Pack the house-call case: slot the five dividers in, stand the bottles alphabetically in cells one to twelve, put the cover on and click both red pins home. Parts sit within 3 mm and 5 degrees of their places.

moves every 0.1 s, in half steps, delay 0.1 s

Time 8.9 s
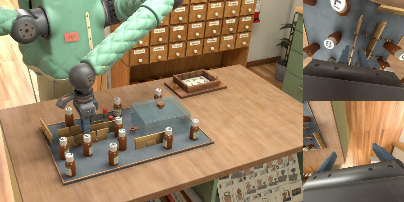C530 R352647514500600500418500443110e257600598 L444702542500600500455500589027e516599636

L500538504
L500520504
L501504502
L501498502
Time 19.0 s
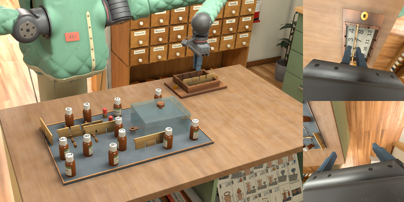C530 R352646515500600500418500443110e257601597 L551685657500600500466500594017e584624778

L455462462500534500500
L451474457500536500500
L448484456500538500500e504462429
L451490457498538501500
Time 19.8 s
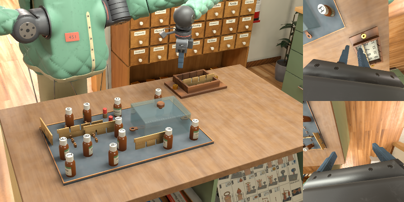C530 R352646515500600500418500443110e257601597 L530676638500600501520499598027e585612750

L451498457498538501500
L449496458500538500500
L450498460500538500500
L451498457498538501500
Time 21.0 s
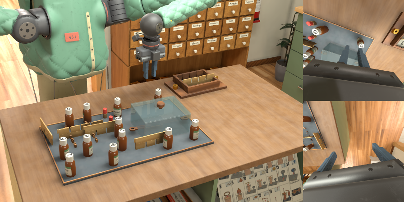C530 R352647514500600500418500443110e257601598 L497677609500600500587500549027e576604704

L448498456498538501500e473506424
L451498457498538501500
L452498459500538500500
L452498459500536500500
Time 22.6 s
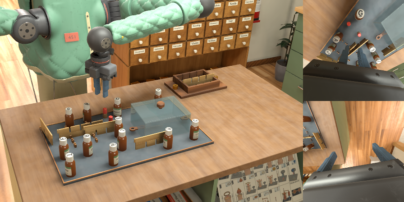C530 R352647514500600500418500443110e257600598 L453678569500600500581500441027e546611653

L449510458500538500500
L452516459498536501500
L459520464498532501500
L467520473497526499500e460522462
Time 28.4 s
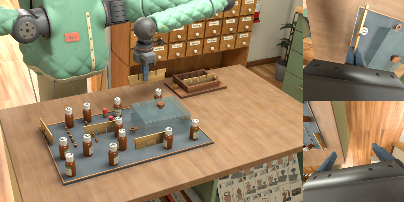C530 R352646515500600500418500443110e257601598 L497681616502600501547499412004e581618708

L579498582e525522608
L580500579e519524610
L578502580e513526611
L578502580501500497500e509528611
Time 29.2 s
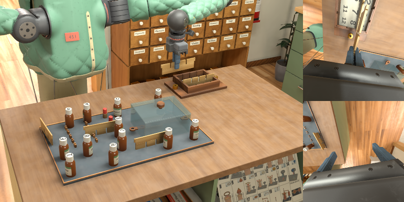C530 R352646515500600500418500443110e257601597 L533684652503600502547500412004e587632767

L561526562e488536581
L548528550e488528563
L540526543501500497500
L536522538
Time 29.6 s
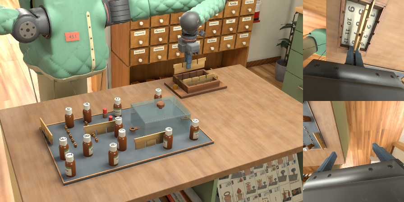C530 R352646515500600500418500443110e257601597 L545690664504600502547500412004e584638784

L525524528
L515524517
L507516510
L502508504
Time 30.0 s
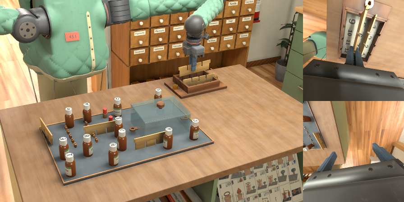C530 R352646515500600500418500443110e257601597 L550695669504600503548500412004e583641789

hold
hold
hold
L499500503
L500504504
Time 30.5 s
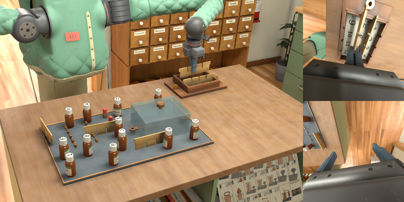C530 R352646515500600500418500443110e257601597 L550696670505600502547500412004e583642789

L500506504
L499508503
L498508501
L496504502
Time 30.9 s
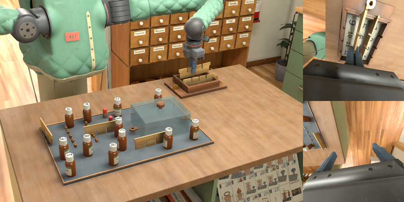C530 R352646515500600500418500443110e257601597 L550698670505600502547500412004e583642789

L496502502499500503500
L498504501497500504500
L500506500497500504500
L501508502497500504500
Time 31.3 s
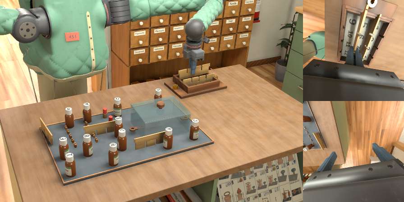C530 R352646515500600500418500443110e257601597 L550699670503600501547500412004e583643790

L499508503497500504500
L501510502497500504500
L501508502499500503500
L501508502
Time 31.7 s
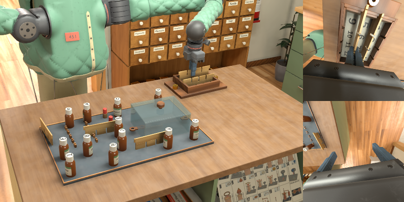C530 R352646515500600500418500443110e257601597 L550702670500600500547500412004e582644791

L499510503
L499510503
L501508502
L501508502
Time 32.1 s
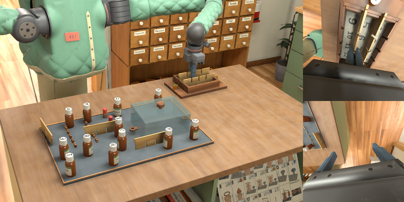C530 R352646515500600500418500443110e257601597 L550704670500600500547500412004e582644791

L499508503
L499510503
L501506502500500500513
hold
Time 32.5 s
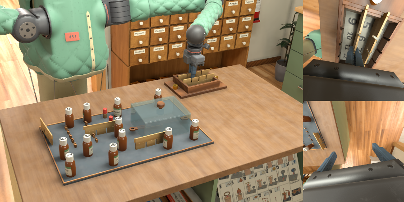C530 R352646515500600500418500443110e257601597 L550706670500600500547500412004e582645791

L499498503
hold
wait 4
L500500500
hold
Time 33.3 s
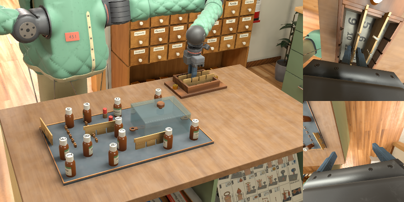C530 R352646515500600500418500443110e257601597 L550707670500600500547500412017e582645791

hold
hold
L499486503
L499472503
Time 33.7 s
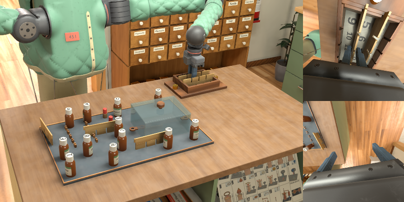C530 R352646515500600500418500443110e257601597 L550706669500600500547500412017e582645791

L499458503
L498450501e501480488
L490446489
L480448476
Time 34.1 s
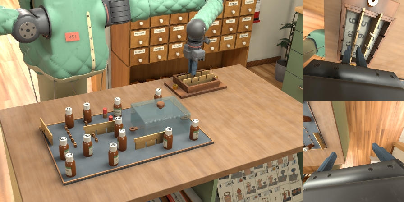C530 R352646515500600500418500443110e257601597 L549696669500600500547500412017e583641790

L470448465
L465446459500502500510
L457446452
L451456444
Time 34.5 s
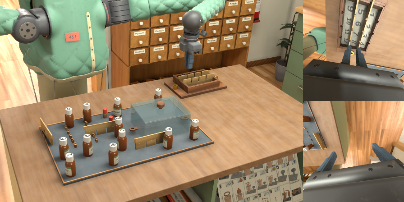C530 R352646514500600500418500443110e257601597 L541685659501600500547500412017e586635777

L440472431e516462390
L431486420e513460374
L428494419498502501500e506466373
L427498417
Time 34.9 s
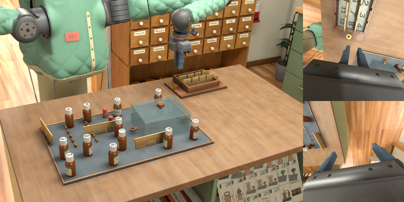C530 R352647514500600500418500443110e257601597 L527681643501600500546500411027e588627753

L429498416498502501500
L426498415e489478366
L429498416500502500500e482478369
L427496417e476482372
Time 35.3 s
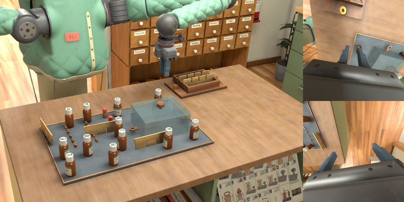C530 R352646514500600500418500443110e257601597 L513681626500600500545500411027e587623732

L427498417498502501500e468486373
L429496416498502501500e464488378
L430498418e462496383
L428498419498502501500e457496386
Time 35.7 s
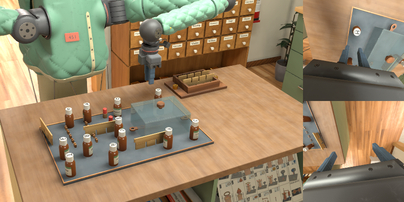C530 R352647514500600500418500443110e257601598 L496681605500600501544500410027e579619700

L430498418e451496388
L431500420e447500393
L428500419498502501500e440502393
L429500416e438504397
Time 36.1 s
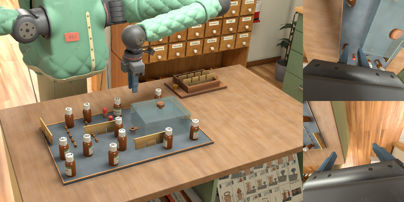C530 R352647514500600500418500443110e257601598 L480682587500600500543500410027e567617677

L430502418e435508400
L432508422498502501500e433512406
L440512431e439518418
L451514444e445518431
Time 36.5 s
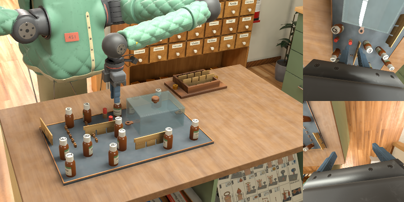C530 R352647514500600500418500443110e257600598 L465684569500600500542500409027e554618659

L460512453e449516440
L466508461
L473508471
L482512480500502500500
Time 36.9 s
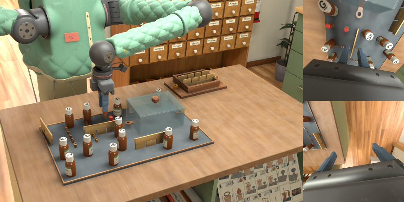C530 R352646515500600500418500443110e257600598 L457687560500600500542500409027e546620650

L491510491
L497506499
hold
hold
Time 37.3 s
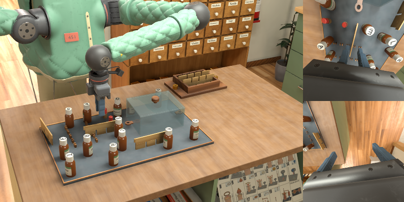C530 R352646515500600500418500443110e257600598 L456689558500600501541501409027e545621648

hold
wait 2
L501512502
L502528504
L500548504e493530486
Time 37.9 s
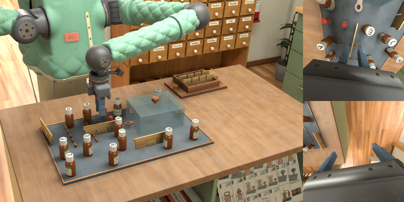C530 R352646515500600500418500443110e257600598 L456691558500600500541500409027e545623648

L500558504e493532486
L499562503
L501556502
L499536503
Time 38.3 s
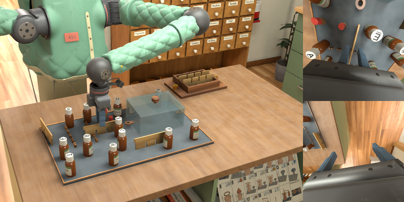C530 R352647514500600500418500443110e257600598 L456704558500600501541501409027e545629646

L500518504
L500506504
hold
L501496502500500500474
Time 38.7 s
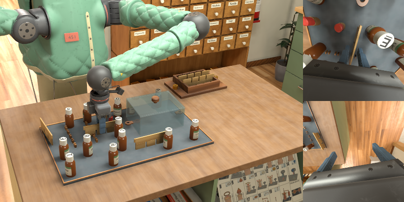C530 R352646515500600500418500443110e257600598 L456708558500600500541501409027e545631646

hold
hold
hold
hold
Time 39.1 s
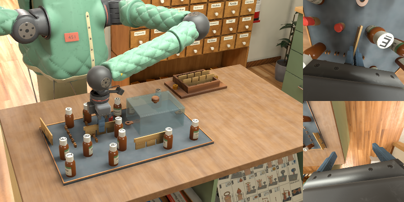C530 R352647514500600500418500443110e257600598 L456708558500600501541501409004e545631646

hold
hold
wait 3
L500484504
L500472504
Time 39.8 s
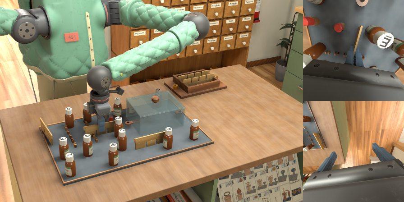C530 R352647514500600500418500443110e257600598 L456707558500600501541501409004e545631646

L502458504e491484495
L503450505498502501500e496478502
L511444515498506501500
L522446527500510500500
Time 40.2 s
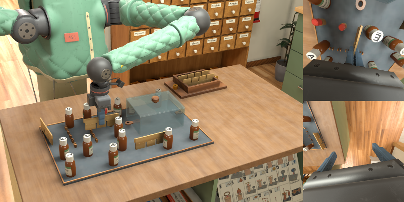C530 R352647514500600500418500443110e257600598 L457698560500600500539500408004e546625649

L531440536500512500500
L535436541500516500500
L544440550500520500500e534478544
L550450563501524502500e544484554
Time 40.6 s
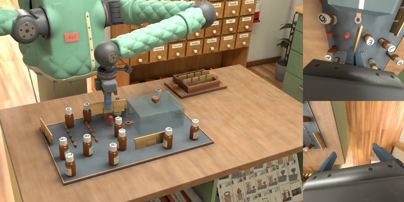C530 R352646515500600500418500443110e257600598 L465685568500600500528500404004e554620658

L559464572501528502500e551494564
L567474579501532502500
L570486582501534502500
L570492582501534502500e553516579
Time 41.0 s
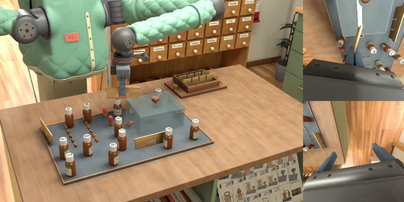C530 R352646515500600500418500443110e257600598 L478680584498600500506500400004e567620675

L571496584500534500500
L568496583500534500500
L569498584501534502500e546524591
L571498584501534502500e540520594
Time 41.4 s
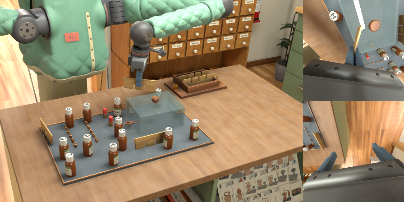C530 R352646515500600500418500443110e256601598 L493680601497600500480499402004e578623696

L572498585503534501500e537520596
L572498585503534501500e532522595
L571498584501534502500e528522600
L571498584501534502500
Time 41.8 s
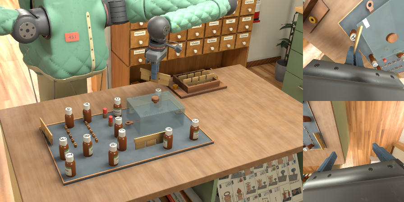C530 R352646515500600500418500443110e256601598 L509680619496600501455500410004e586627720

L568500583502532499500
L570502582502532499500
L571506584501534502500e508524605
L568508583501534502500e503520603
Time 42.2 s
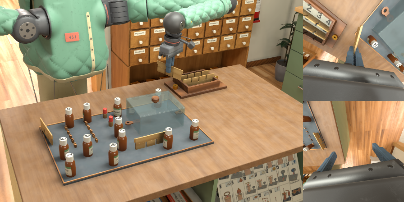C530 R352647515500600500418500443110e257601597 L524681637496600503434500425004e589633745

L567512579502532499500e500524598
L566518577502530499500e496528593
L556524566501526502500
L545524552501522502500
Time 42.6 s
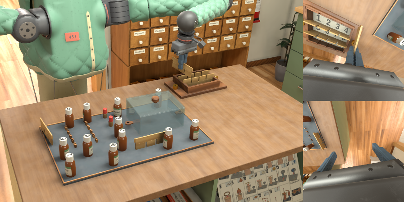C530 R352646515500600500418500443110e257601597 L538685653496600504419499441004e588638767

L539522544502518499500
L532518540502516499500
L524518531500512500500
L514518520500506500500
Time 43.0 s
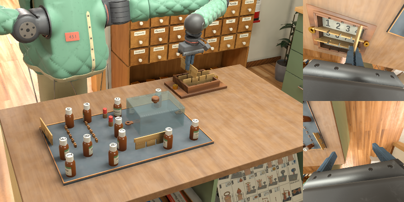C530 R352646515500600500418500443110e257601597 L545690661497600506413500451004e586642777

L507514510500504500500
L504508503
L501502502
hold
